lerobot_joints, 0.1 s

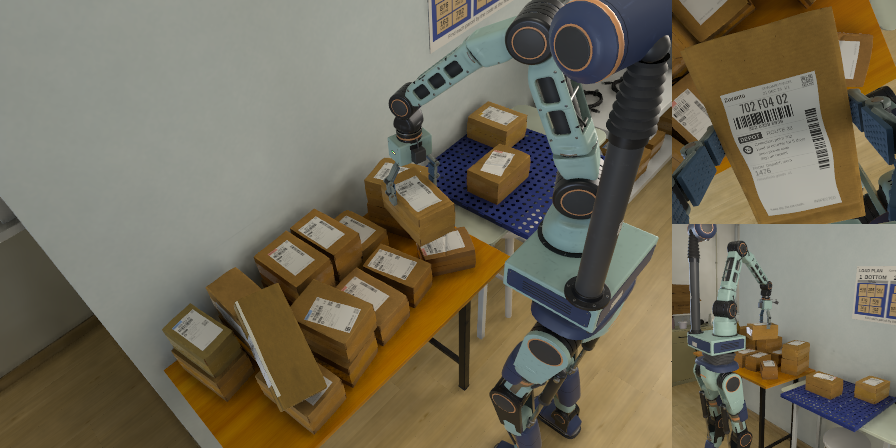R joints -24 15 -11 117 4 48 28, 427 100 1081, 1 1 -100, -30 -95 -1, 111. Torso joints 452. Base. Camera -325 888 2027, 60 -41 -68, -68 -72 -16
{"j1.pos": -23.8, "j2.pos": 14.5, "j3.pos": -11.2, "j4.pos": 117.2, "j5.pos": 4.3, "j6.pos": 48.1, "j7.pos": 27.6, "grip.pos": 81, "t1.pos": 451.5, "forward.pos": 0.0, "left.pos": 0.0, "turn_left.pos": 0.0}

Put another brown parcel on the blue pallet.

{"j1.pos": -19.6, "j2.pos": 13.1, "j3.pos": -14.0, "j4.pos": 120.7, "j5.pos": 4.3, "j6.pos": 46.3, "j7.pos": 25.9, "grip.pos": 77, "t1.pos": 451.7, "forward.pos": -0.1, "left.pos": -0.2, "turn_left.pos": 0.0}
